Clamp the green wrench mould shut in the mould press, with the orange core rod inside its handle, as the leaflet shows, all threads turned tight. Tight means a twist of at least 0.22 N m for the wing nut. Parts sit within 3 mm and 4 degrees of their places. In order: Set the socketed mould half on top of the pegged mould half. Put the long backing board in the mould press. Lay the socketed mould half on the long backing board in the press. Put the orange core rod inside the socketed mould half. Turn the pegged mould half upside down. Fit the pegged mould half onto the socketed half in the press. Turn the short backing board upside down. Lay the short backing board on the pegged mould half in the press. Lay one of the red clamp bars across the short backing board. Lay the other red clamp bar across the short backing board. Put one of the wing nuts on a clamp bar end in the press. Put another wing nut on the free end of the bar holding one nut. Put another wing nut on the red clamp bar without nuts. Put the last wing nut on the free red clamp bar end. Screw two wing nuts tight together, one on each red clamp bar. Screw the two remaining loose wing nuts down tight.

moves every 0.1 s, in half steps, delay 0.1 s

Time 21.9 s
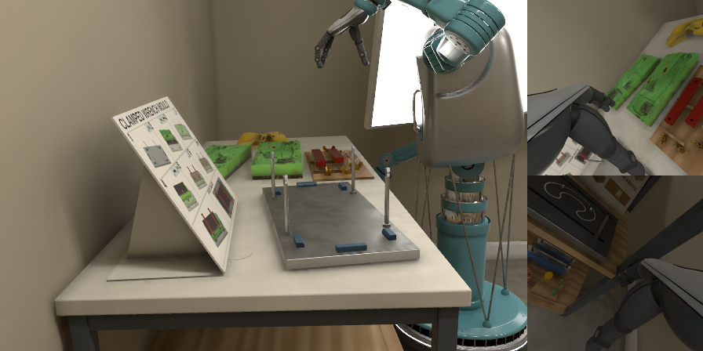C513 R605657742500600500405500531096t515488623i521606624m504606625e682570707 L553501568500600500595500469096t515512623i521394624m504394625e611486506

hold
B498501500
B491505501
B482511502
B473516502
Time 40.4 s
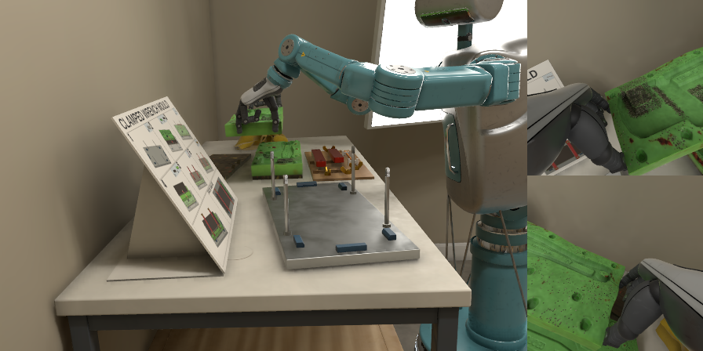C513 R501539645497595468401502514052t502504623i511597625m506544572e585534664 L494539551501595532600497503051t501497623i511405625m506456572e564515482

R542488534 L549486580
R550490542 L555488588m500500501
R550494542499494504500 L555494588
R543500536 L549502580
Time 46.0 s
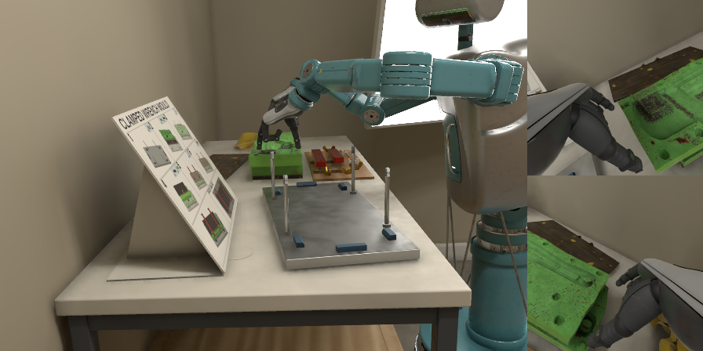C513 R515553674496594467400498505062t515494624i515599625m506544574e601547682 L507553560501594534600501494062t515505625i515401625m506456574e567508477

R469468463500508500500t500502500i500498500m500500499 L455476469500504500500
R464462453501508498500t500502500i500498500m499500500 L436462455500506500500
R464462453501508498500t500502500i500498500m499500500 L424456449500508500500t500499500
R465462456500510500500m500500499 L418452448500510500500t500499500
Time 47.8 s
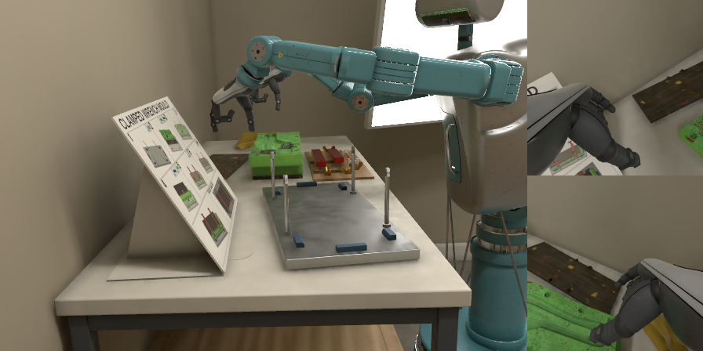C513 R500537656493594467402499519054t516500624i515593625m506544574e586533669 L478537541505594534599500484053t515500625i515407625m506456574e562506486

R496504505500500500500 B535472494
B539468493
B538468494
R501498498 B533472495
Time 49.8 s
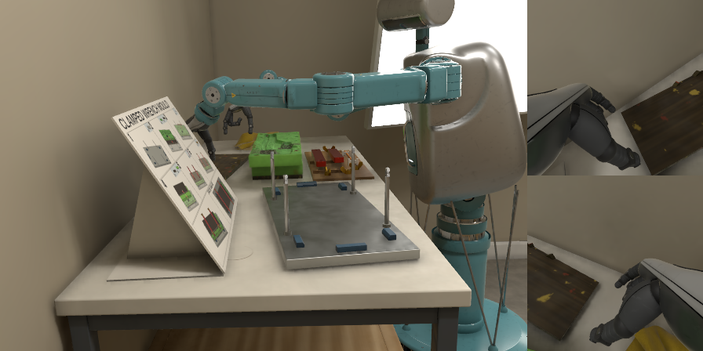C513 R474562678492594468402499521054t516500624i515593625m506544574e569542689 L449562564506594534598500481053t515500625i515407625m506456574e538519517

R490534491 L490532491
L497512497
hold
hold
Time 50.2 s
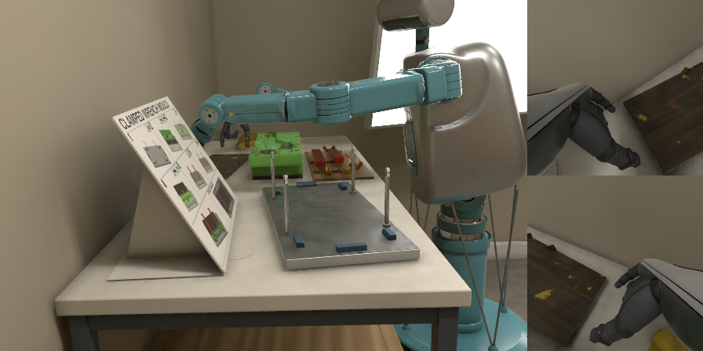C513 R471570675492594468402499521054t516500624i515593625m506544574e569544686 L447570562506594534598500481053t515500625i515407625m506456574e537523521

R498516493 L500514506
R496532486498502499500 L501530511
R493540483 L502538513e500512508
R493536483 L502536513e500510508
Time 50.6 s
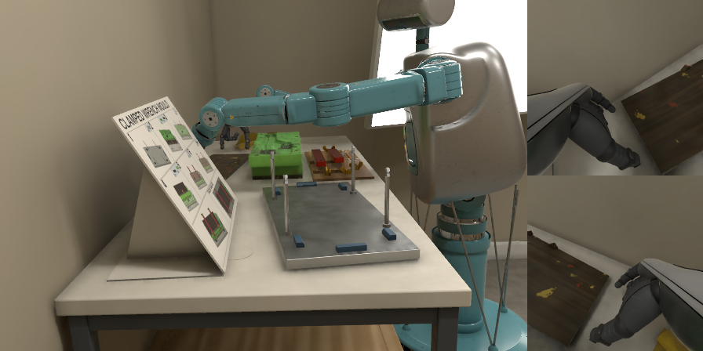C513 R471573674492594467402499522054t516500624i515593625m506544574e569545685 L447573563506594534598500481053t515500625i515407625m506456574e537525521

R495520484 L502520515
R496508484 L503508518
R496504484 L503504518
R497504482t500501500 L504504516
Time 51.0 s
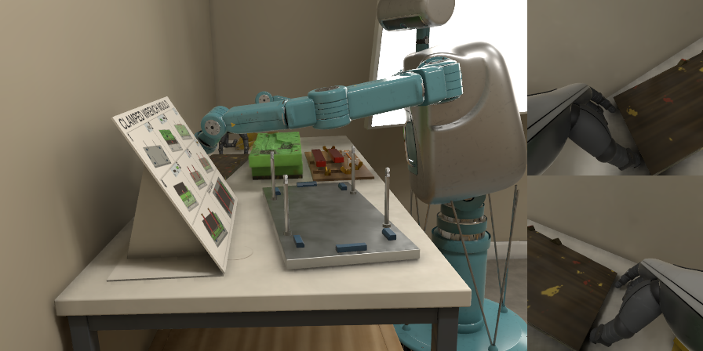C513 R470578671492594467402500522054t515499624i515593625m506544574e568546683 L447578566506594534598500481054t515500625i515407625m506456574e536526523

R495504482 L504504516
R496504480 L503504518
R496504480t504502501 L502504520t505499500
R496504480498500501500t506503501 L504504522
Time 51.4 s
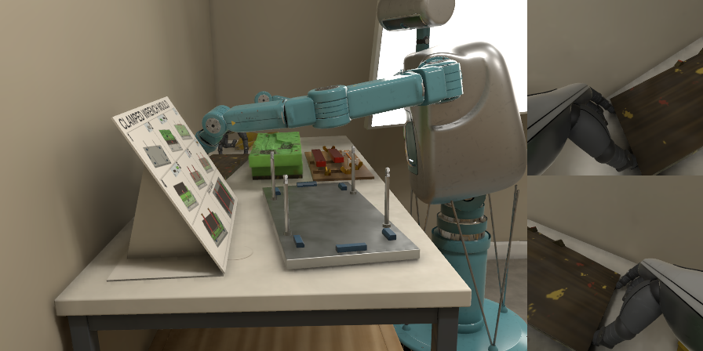C513 R469578669492594468403500523055t511499624i513593625m506544574e568546681 L448578568506594533598500482054t511500624i514407625m506456574e536526523

R496500480t508503501 L504500520t508499500
R498492480 L503490518502502501500i503500501
R497480482t510503501 L501474517t510499501
R499464483t511503501i504499501 L505454516t511500501i504501501
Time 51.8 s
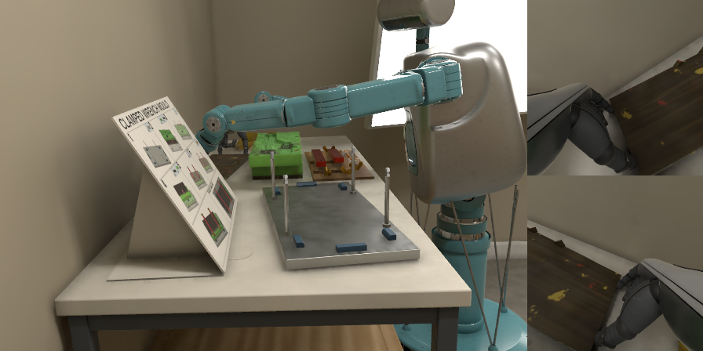C513 R469578668492594468403500523054t508500624i512594625m506544574e568546681 L448577568506594532598500482053t509499623i512406625m506456574e536525523

R503444476t512502501 L519438508t512500501
R510432468498496501500t513502501i505498501 L533432495502500501500t513500501i505502501
R520428454498494501500t514502501i505498501 L548432481502496499500t514500501e528460429
R530430444498492501500t516502501i506498501 L556434473504496499500t515501501e536460423
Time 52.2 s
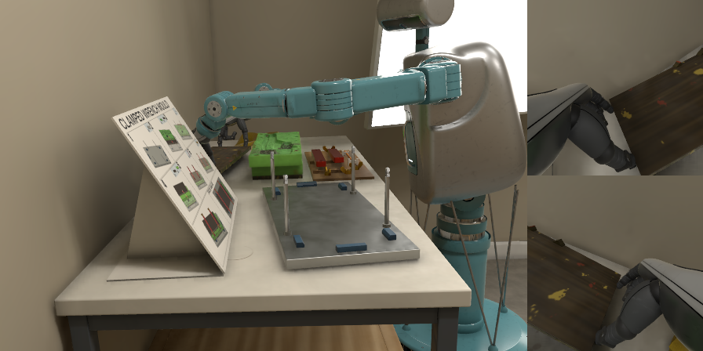C513 R470568666493594468403500522053t509501624i512594625m506544574e567544682 L451567566505595532598501483053t510499624i512406625m506456574e538520516

R533434439498492501500i506497501 L559436470504496499500t516501501i506502501
R533432435498492501500t517502501i506497501 L561438471504496499500t516500500
R535432433496490501500t519502501e493486496 L561436471502496499500t508499500i503500500
R536432431496490501500t520502501e492478506 L561436473502496499500t505499500i502500500m500500499
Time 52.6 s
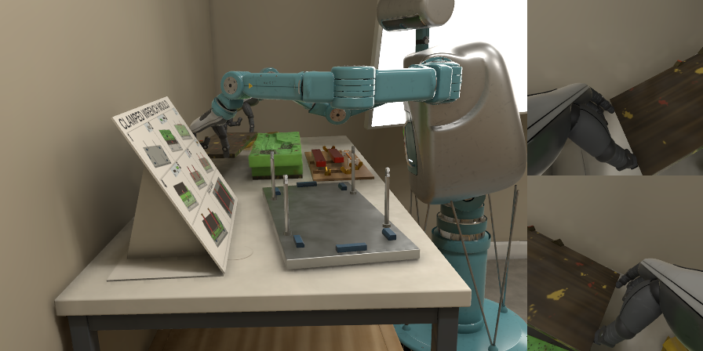C513 R477555658494595468402500518054t510501624i514594625m506544574e567544682 L462554555503594533599501488054t511500624i514407625m506456574e547513499

R535434433498492501500t520502500e492472506 L563436473504496499500t504499500
R535436435498492501500t520502500i505497501e490468505 L561438473504496499500i503502501
R531442440496492501500t509501500i502498500m500500499e492466506 L552444480m500500499
R525458451496492499500t504501500i500498500e493468504 L541458490502500499500
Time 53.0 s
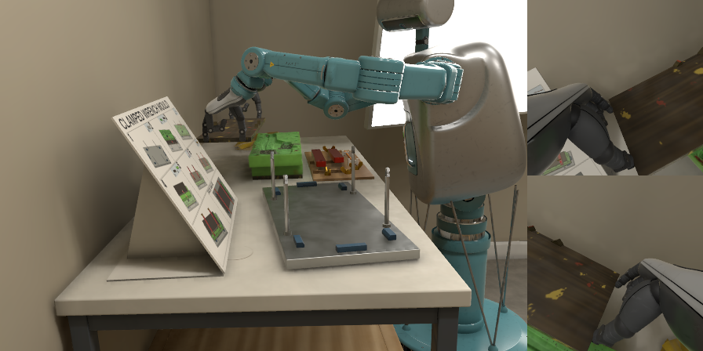C513 R484542648495595468401499513054t512500624i515594625m506544574e566538684 L474542545502594533600501493053t507498624i511405625m506456573e558510488

R515474465t503501500e496480501 L524474503
Rt505502501m500500499
hold
hold
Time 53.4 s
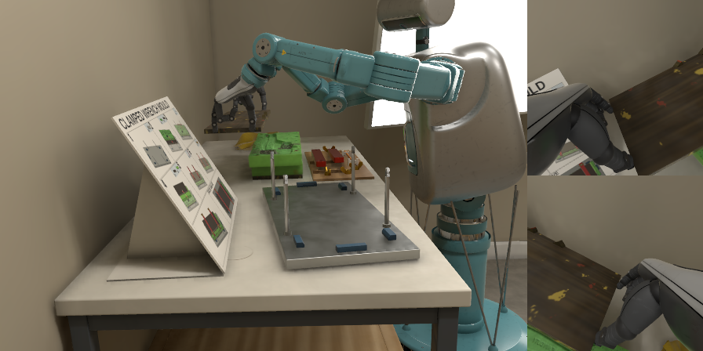C513 R487537643496595468401500511054t508500624i511594625m506544573e565534686 L479537542502594533600500495053t507498623i511405625m506456573e562509484

Ri504499501 B499501500
Ri504498501 B496505502
B489513505
Lm500500501 B482521508
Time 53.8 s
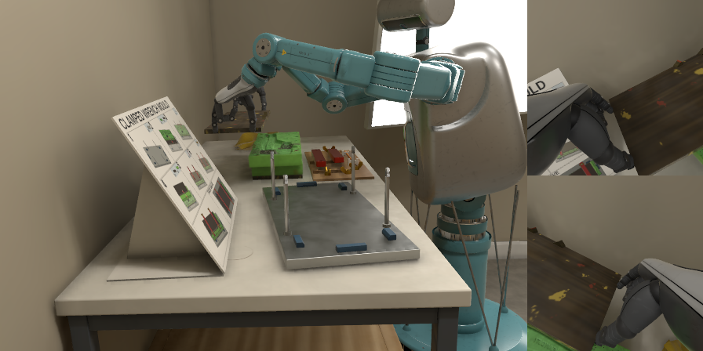C513 R487537642497594467401500511054t508501624i511594625m506544573e565534684 L480537541502594533600500495053t507498623i511405625m506456573e563509483

B475530511
B469537514
B464542516
B461545517
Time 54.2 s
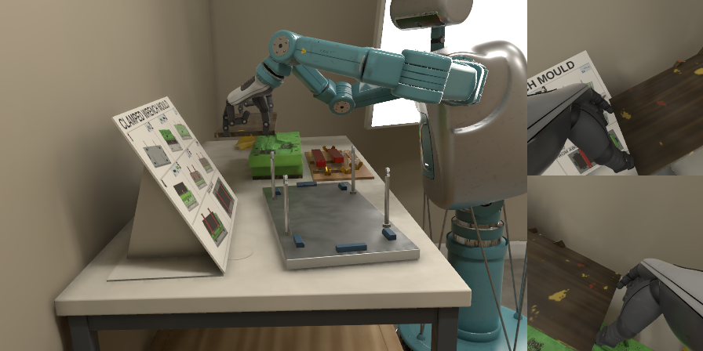C513 R494537622498594467400500508054t508501624i511594625m506544573e570534667 L489537521501594533600500499053t507498623i511405625m506456573e574509466

B459547517
B458548518
B460546518
B463543517
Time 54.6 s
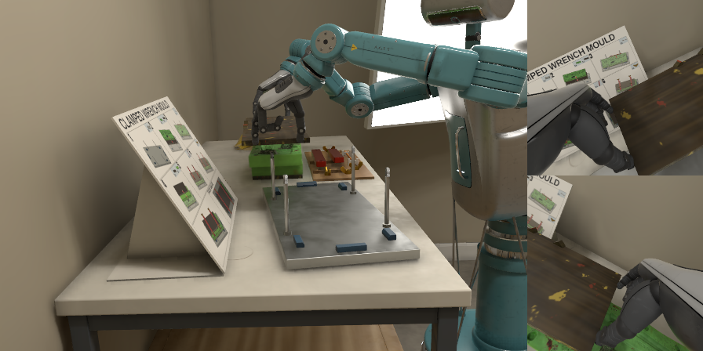C513 R506537589500594467400500502053t508501624i511594625m506544573e580534639 L507537488499594533600500504053t507498623i511405625m506456573e595509438

B466539515
B471534512
B478526510
B485518507
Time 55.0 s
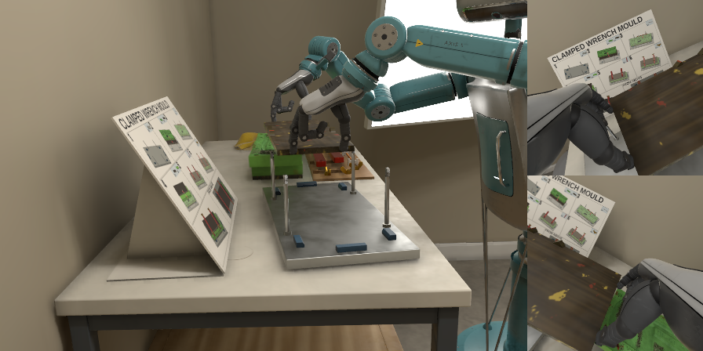C513 R518537562501594467400500497053t508501624i511594625m506544573e589534615 L524537460497594533600500509053t507498623i511405625m506456573e614509415

B492509504
hold
hold
hold
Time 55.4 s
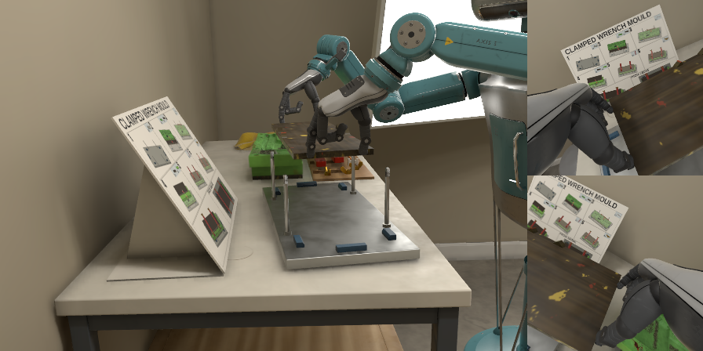C513 R522537554501594467400500496053t508501624i511594625m506544573e592534608 L529537452497594533599500510053t507498623i511405625m506456573e620509409

hold
hold
hold
hold
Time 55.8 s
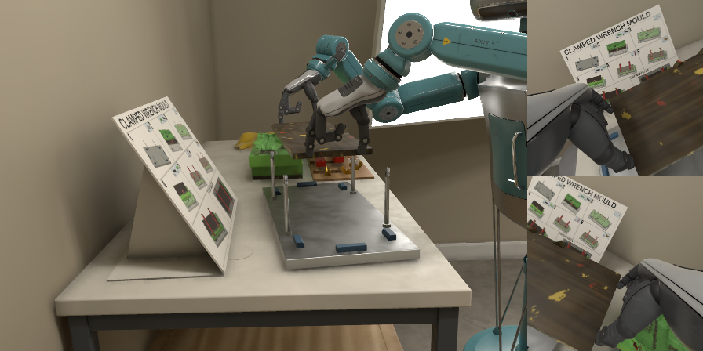C513 R522537555502594467400500496053t508501624i511594625m506544573e592534608 L529537453497594533599500510053t507498623i511405625m506456573e619509409

R507496463 L504496493
R509498438 L509496469
R512498414 L513498445
R515500404498494501500 L514502435501502502500
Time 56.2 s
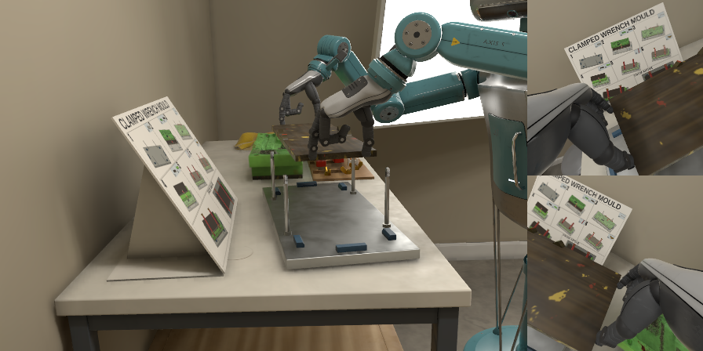C513 R522537548502594467400501496053t507501624i511594625m506544573e591534605 L530537446497594533599500510053t508498623i511405625m506456573e621509408

R514510412 L513512443
R512524428 L510522459
R508544452 L505540485
R506558473 L501556504
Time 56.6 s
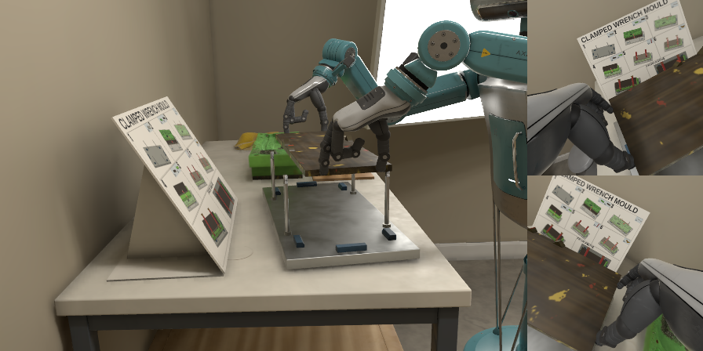C513 R524542534502594467400500495053t507501624i511594625m506544573e591534596 L533541433496594533599501511053t508498623i511406625m506456573e628512404

R505564483 L500564515
R505564485 L500566515
R507564485 L500566515
R507564485 L499564516
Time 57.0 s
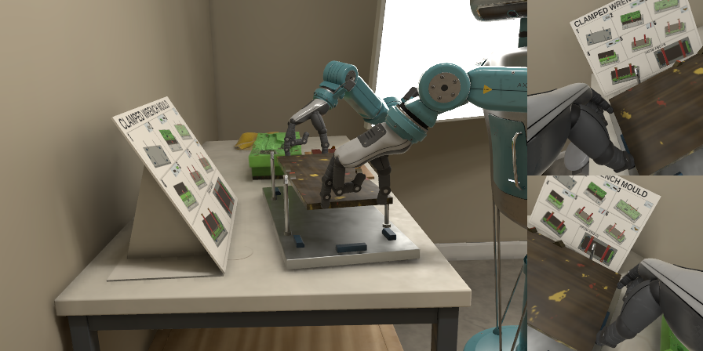C513 R524556533502594467400500495053t507501624i511594625m506544573e593543596 L533556432496594532599500511053t508498623i511405625m506456573e630515403

R507554485 L499554516
R505540485 L500542515
R505520485 L500520515504502501500
L499504516
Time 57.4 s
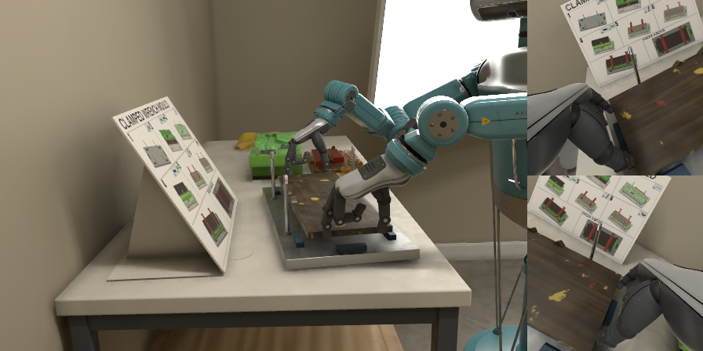C513 R524567533502594467400500495053t507501624i511594625m506544573e596550597 L533567432496594532599500511053t508498623i511406625m506456573e630518403

hold
L499496516502504501500
hold
R505496485 L497498516
R507506485 L495508515
R507518485498498501500 L495520517e491498503
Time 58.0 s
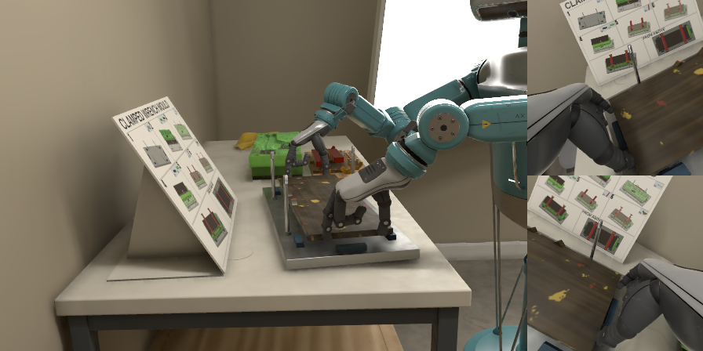C513 R524568534502594467400500495053t507501624i511594625m506544573e597550597 L533568432496594533599501511053t508499623i511406625m506456573e630518403

R506522487 L497526518
R504518489m500500499 L498520514
R503506497t508499501i504499501m500499500e503502509 L499510502502506501500t507502501i503500500
R501504509498494501500t507497501i503502501m500500501 L501506490502506501500t507504501i503497500
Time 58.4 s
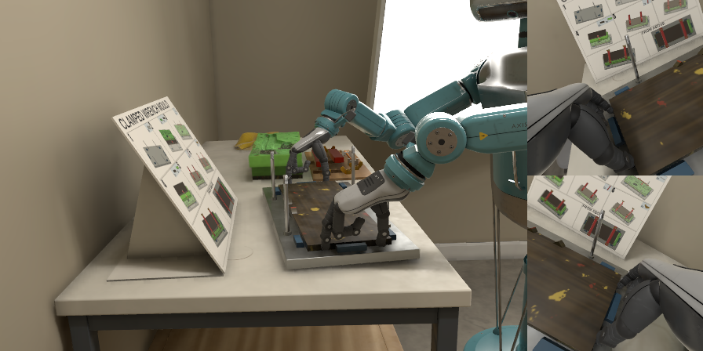C513 R524572534502594467400500495054t508500624i511594625m506544573e598553598 L532572432496594533599501511053t508499623i511406625m506456573e629518404

R497502522t506494500i503504500m500500502 L503504476502504501500t505506501i503496501m500500501
R496500532t504494500i502505500 L504502466t503506500i502495500
R499498525t502495499i501503500 L501500475499502502500t501505500i501498500
R499498510t500498500 L501498490
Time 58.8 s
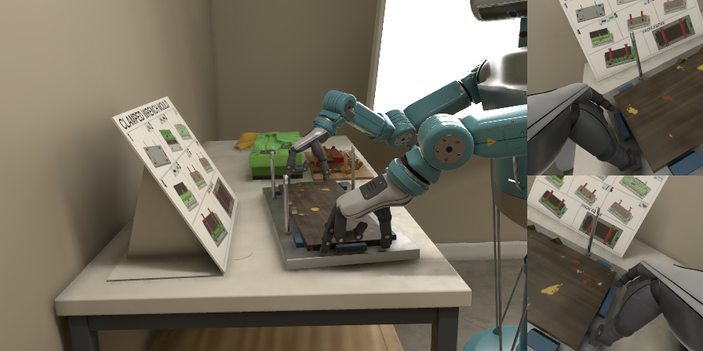C513 R524573538502594466400499492060t515496625i515598625m506543574e599553602 L533573428497594534600501508061t515504625i515401626m506456574e630518403

Lt500501500
R500498500 Lt499499500
R500496500t500501500 L500496500
R500478500 L500478500t500499500
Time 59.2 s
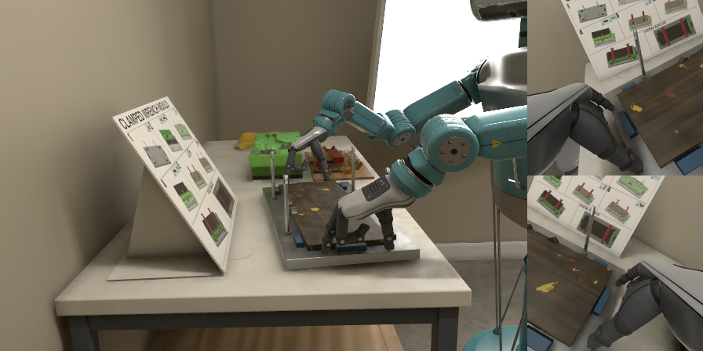C513 R524572539502594466400499492063t515494624i515599625m506544574e599553603 L533573426496594534600501507063t515506625i515401625m506456574e630518403

R501456502t500502500i500497500 L499456504t500498500i500503500
R503440518t500505500i500495500 L497442518t500495500i500505500
R503438539500502500500 L495436538i500505500
R504446570500504500500t499500500i499500500 L491444570501502498500t500498500i500501500
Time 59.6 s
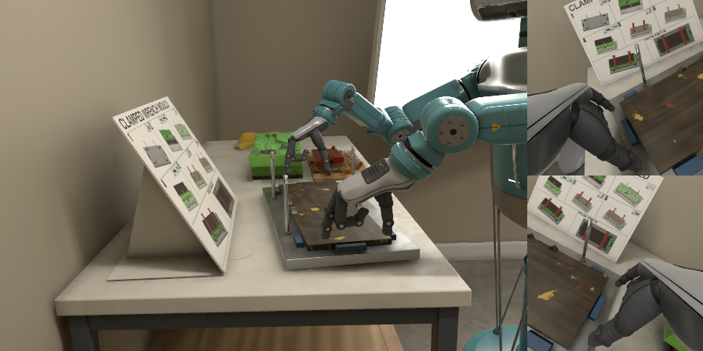C513 R524564541502594466400499492059t515496625i515596626m506544574e597550604 L533565428496594534600502507059t515504625i515404626m506456574e630517403

R507456594500506500500t500501500i500499500m500500499 L488454595501504498500i500501500m500500499
R509460605500508500500t500501500m500500501 L487460605500504500500t500499500m499500500e461484517
R509462605501508498500t500501500i500499500m500500499 L487462605500504500500t500499500m500500499e456480522
R509462605501506498500t500501500 L487460605500504500500
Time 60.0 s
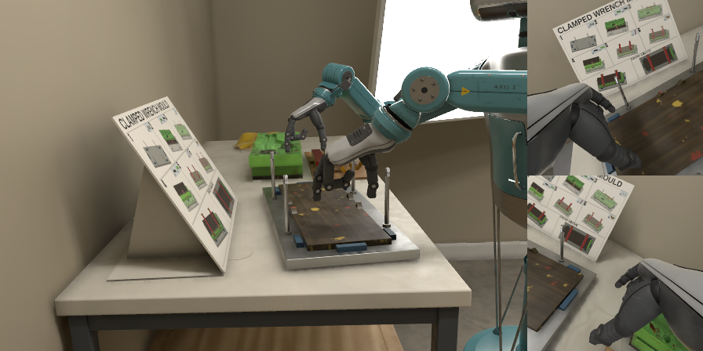C513 R525554559500594466400498497055t515499625i515594626m506544574e599547615 L530554446497594534600501505055t515501625i515406625m506456574e624514406

R508462605501506498500i500499500 L487462605500504500500i500501500
R508460605499506498500i500499500m500500499 L487460605500504500500m500500499
R509460605498506499500e522476559 L487462605501504498500t500499500i500499500m500500501
R509466605500508500500m500500499 L487464605500504500500i500499500e444474548
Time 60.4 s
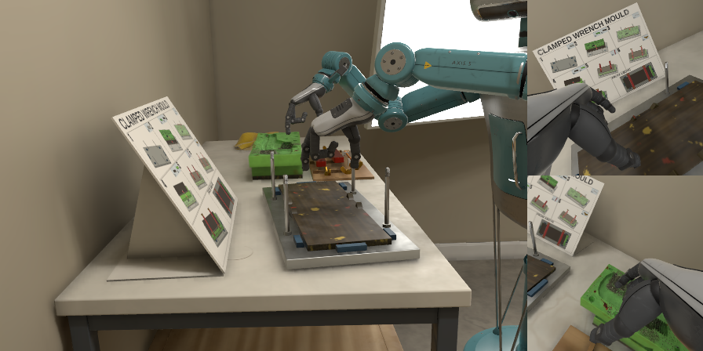C513 R527545582499594466400500502054t515500625i515593626m506544573e602544628 L528546469499594534600501503054t515500625i515407625m506456573e613511412

R509470607501508498500i500499500m500500501 L488470607500504500500e446470553
R509476607501506498500m500500501 L488476607500504500500
R509482607500506500500m500500501 L486482607500504500500
R508490609501508498500i500501500m500500501 L485490609500504500500
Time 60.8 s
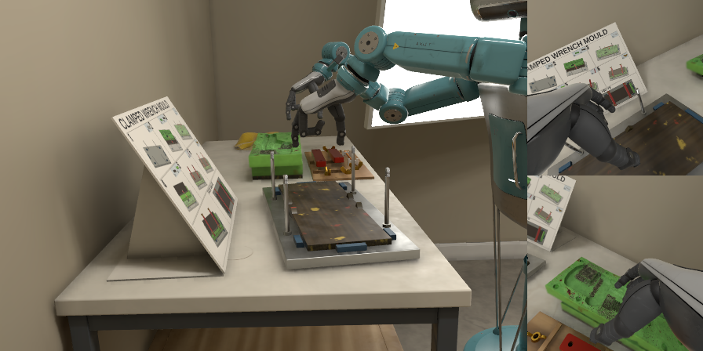C513 R529538605498594466400500507053t515500625i515592626m506544573e608539639 L525539492500594534600500500053t515499625i515406625m506456574e601505424

R510494612501508498500 L485494610500504500500
R510498612500508500500 L487498611500504500500e457486579
R510500612502508501500 L487500611502504501500e459488586
R510500612502508499500 L487500611502504501500e464492591
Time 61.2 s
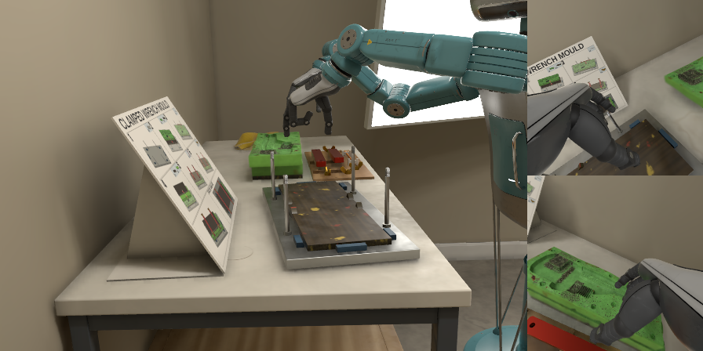C513 R531537629496594465401501513054t515500625i515593626m506544574e614536647 L522537516502594533600499496053t515499625i515406625m506456574e590502441

R510498612500508500500 L487500611500504500500e471492596
R510500612500508500500 L487500611500504500500
R509502607501508498500 L485500609500504500500
R507500592502506501500 L488500593502504501500
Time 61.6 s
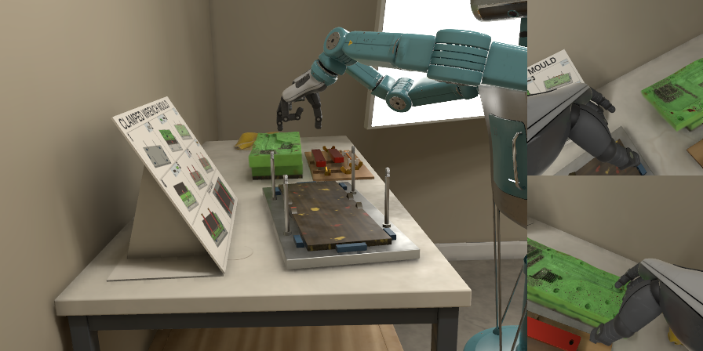C513 R533537653495594466402501518054t515500625i515593626m506544574e618531652 L519537540504594534600499493053t515499625i515406625m506456574e583501462

R507500571502504501500 L491500570
R505498539 L495500538
hold
R498500499 L500500500
